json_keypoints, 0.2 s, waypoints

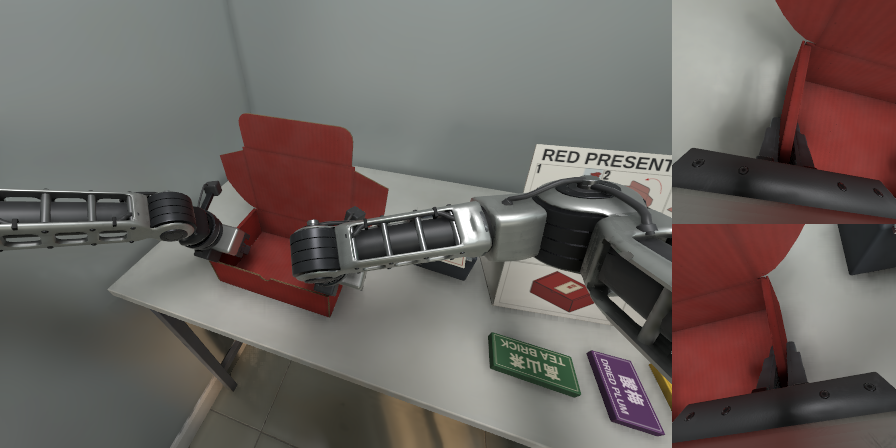R 432 8 39, 49 -14 -86, -29 -96 -1, 9. L 499 237 25, 47 -14 -87, -28 -96 0, 13. Base. Head 3 43. Camera 120 3 467, 73 4 -69, 5 -100 0
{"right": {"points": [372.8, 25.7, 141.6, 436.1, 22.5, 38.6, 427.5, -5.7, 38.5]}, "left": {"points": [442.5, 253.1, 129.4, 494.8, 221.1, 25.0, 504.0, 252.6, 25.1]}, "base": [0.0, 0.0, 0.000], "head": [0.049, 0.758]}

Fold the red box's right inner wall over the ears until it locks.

{"right": {"points": [374.2, 25.4, 111.3, 435.6, 21.4, 7.3, 427.6, -5.0, 7.2]}, "left": {"points": [442.7, 253.2, 127.2, 496.0, 221.1, 23.4, 504.9, 252.3, 23.4]}, "base": [0.0, 0.1, 0.000]}
